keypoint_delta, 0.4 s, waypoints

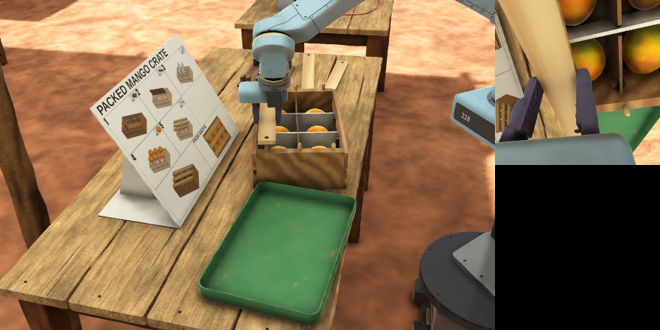R 38 571 1079, 1 98 17, 100 0 -6, 37. Camera 708, -2 54 84, 100 4 0

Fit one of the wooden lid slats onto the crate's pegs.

R501502502535501496461501500
